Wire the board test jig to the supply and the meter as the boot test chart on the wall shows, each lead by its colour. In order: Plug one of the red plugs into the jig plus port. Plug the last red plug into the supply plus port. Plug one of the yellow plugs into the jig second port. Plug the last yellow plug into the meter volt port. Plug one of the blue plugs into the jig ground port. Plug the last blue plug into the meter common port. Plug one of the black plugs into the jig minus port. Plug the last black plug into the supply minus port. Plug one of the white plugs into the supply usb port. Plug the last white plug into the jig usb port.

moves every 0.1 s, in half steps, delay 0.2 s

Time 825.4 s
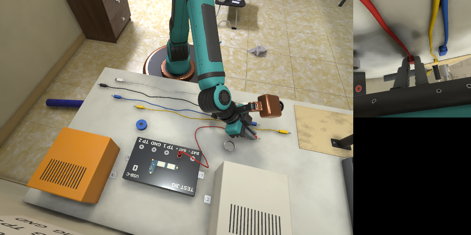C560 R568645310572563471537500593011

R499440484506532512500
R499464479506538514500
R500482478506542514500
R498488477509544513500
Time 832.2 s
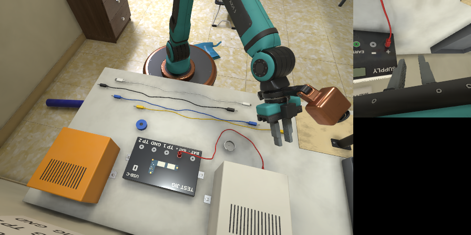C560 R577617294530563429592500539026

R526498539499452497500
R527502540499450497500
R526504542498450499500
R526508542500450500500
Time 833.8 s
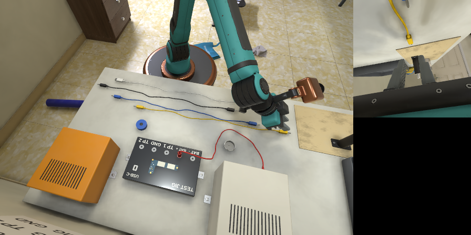C560 R595635316576563485519500598026

hold
hold
R509514500
R517528497498502499500
R521540497
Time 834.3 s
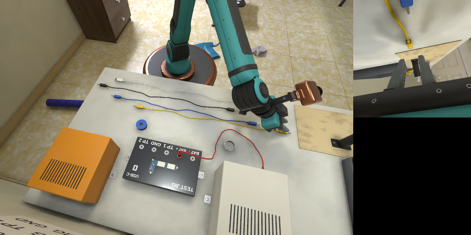C560 R595637316576563485519500598026

R519542498498504499500
R511536501
R506528501
R502514501
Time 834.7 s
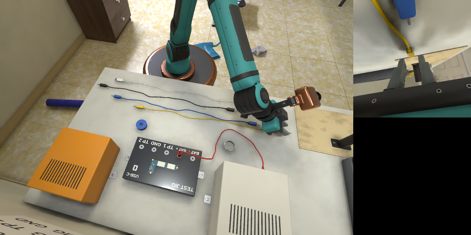C560 R599643315576563484521500598026

hold
R499500502
hold
hold
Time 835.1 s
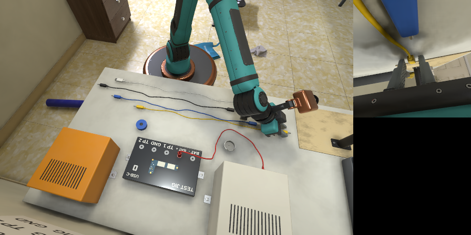C560 R599646315576563483521501598026

R499496502500500500474
hold
hold
hold
R498484504
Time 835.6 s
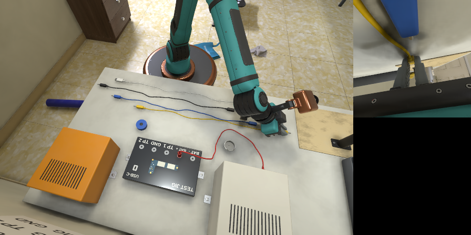C560 R599646315576563483521500598011

R498462504
R487436505501498503500
R469412509502494510500
R441410516504488520500
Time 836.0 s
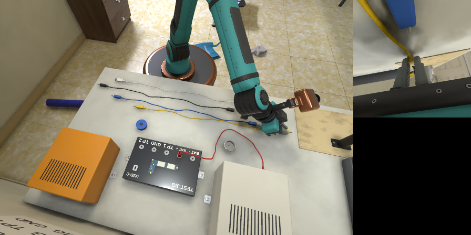C560 R599643315576563483521500598011

R415422523506480529500
R396438527505476536500
R386446529505474540500
R381448529504474542500
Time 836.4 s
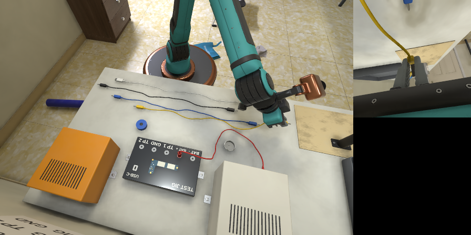C560 R587629318568573492512501599011

R380446528501474543500
R380446528501476543500
R378448528500476542500
R380448528497474543500
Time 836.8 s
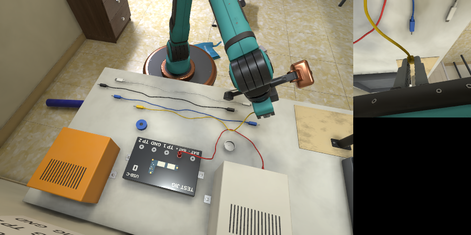C560 R567620322549587501497501600011

R379446526495474542500
R380446524495474542500
R380448522493474541500
R381454516493474543500
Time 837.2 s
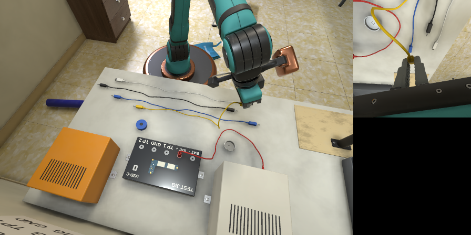C560 R547612326527596504482501598011

R380464509491474542500
R382476501489474541500
R383486490487474540500
R384498482485474540500
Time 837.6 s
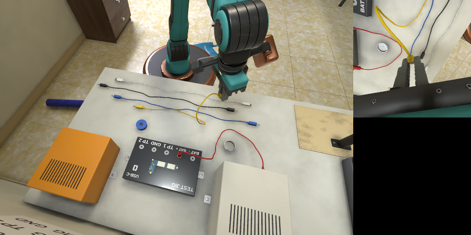C560 R527606328503600501467500595011

R384508473484474539500
R386520465482474538500
R387528459480474537500
R388532455477474538500
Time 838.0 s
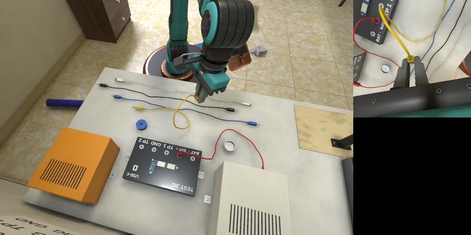C560 R508606324482598491454500589011

R389534453475474537500
R389534453476474535500
R390534451475474534500
R397544452476476531500
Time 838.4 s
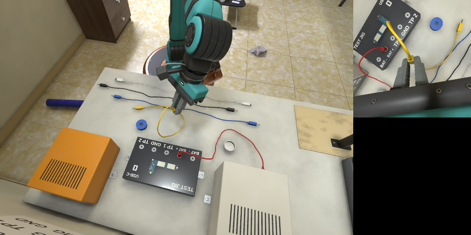C560 R492611316467591477443500582011

R406558455479478525500
R425570462484484519500
R450574471490490511500
R471560482
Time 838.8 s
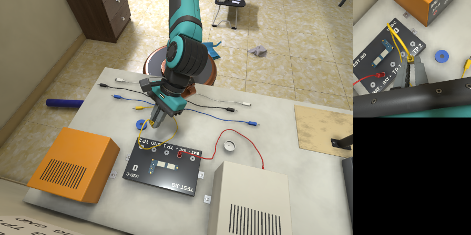C560 R475619308456581460432500574011

R488536492497498501500
hold
hold
hold
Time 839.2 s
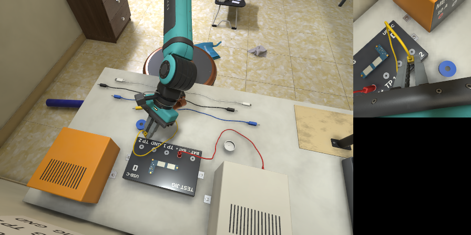C560 R470628305455578456430500572011

hold
R487506489
R476510477499500502500
R468516469
R469514472
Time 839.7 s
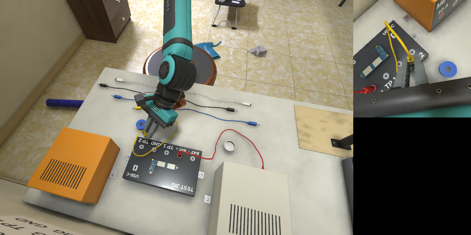C560 R468629303455578456430500572011

R477512482497500501500
R488510492
R496512498
R500514500
